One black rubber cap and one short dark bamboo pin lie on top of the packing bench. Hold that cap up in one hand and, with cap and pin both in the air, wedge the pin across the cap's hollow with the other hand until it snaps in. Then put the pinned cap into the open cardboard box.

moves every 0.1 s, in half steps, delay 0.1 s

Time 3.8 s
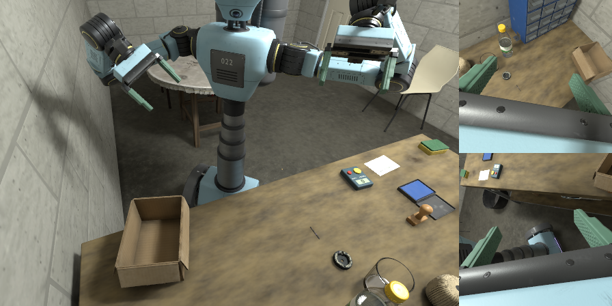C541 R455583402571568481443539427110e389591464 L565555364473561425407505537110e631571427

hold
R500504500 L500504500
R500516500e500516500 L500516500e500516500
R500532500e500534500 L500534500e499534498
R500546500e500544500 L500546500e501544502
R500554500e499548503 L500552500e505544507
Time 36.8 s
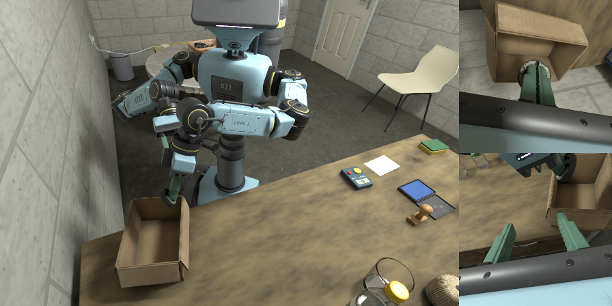C541 R468618374533557425408500460063e401625455 L466623339473589464521469407002e546593391

R475500523 L478556472499498503500
R474498522 L476556469
R478500520 L477554466
R484502518 L476554464
R485500515 L477554466
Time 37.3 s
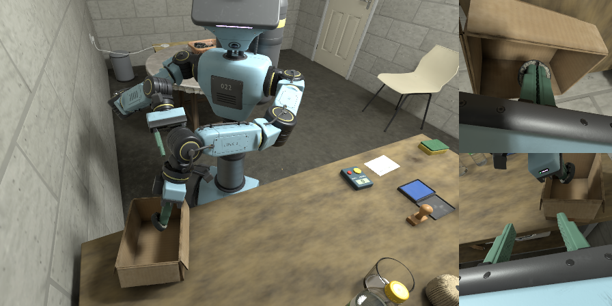C541 R462618380533557425408500460063e395625460 L460638331472589463523469408002e538600393

R487500510 L483556475
R490500508 L488556481
R495500504 L493548488
L495534493
R500500500 L497524499
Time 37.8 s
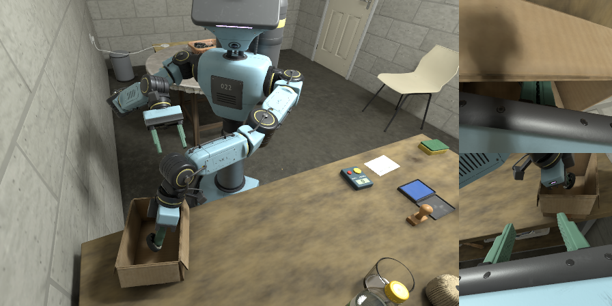C541 R459618382533557425408500460063e392626464 L456653325472588463523468408002e526606398

L497516499501500502510
L499508498501500502506
L500502500
hold
hold
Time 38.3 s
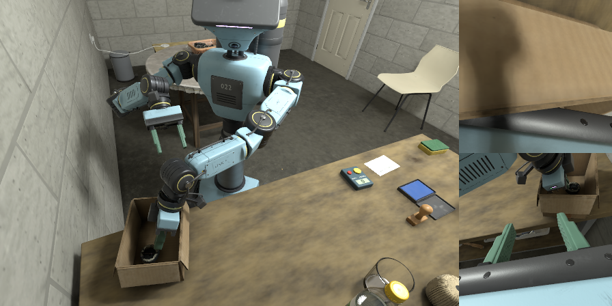C541 R459618382533557425408500460063e392626464 L456656325471588463523469408006e525608399

hold
hold
L501488502
L503474503
L508454508
L512438514
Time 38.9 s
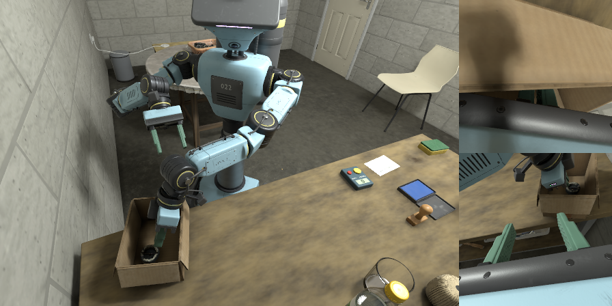C541 R459618382533557425408500460063e392626464 L457652326471588463523469408006e526607398

Re500500500 L519426531e557466476
L527418543500500500516
L533416549
L535416548502500499527
L533412543
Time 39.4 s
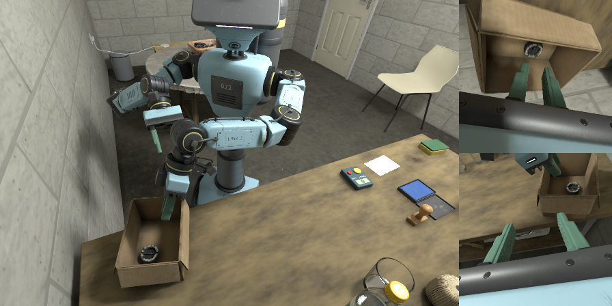C541 R459618382533557425408500460063e392626464 L463630336471588462523468408028e541598392

L531410539500500500518
L530418535e530456500
L528430530502500499507
L520446522
L511462515
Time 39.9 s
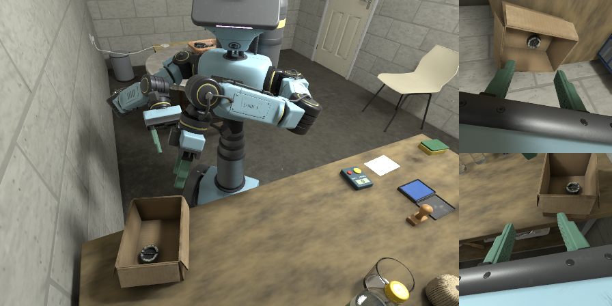C541 R459618382533557425408500460063e392626463 L472608345471588463523469408060e551588391

L506482508
hold
hold
L499500498
hold
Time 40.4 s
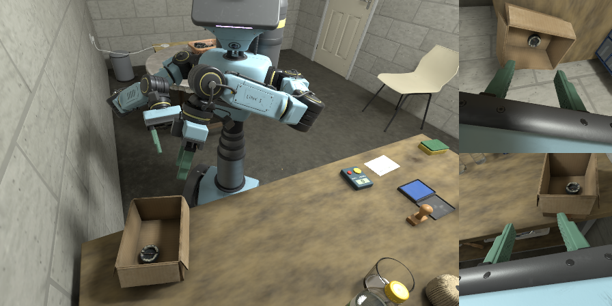C541 R459618382533557425408500460063e392626463 L473605347471589463523469408060e552585391

hold
hold
hold
hold
hold
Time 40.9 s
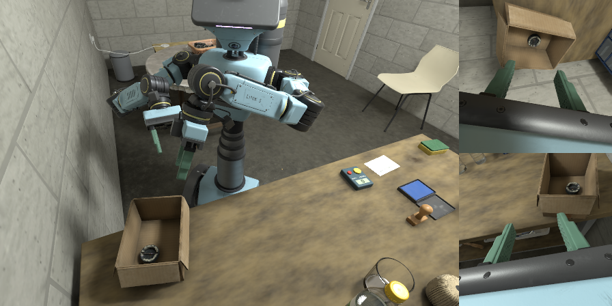C541 R459618382533557425408500460063e392626463 L473605346471589463523469408060e552585391

done
